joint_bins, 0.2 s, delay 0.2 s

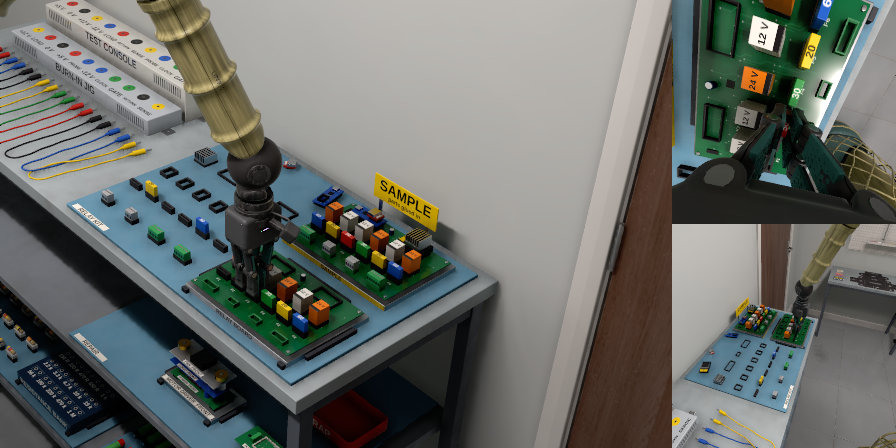R joints 137 20 -22 109 4 -24 61, 621 -535 64, -1 0 -100, -100 6 1, 8. Torso joints 702. Base. Camera -365 -1565 1147, 63 54 -56, 68 -73 6

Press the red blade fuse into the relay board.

129 128 128 128 128 127 128 52 128 128 128 128
